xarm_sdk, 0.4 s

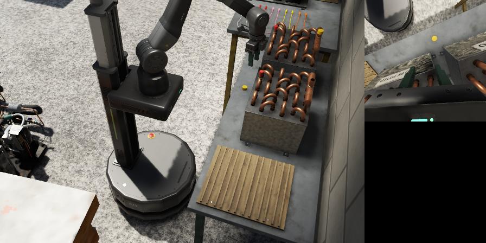R 479 258 235, 7 -2 -100, 29 96 0, 49. Base. Camera 601 -1128 1254, -23 64 -73, 94 33 0
arm.set_servo_cartesian([479.0, 258.3, 235.3, 179.9, 3.9, 162.9])
arm.set_gripper_position(377)
base.move(0.0, 0.0, 0.0)

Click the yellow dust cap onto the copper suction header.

arm.set_servo_cartesian([458.4, 307.9, 152.9, 179.9, 6.4, 176.8])
base.move(-0.2, -0.1, 0.0)
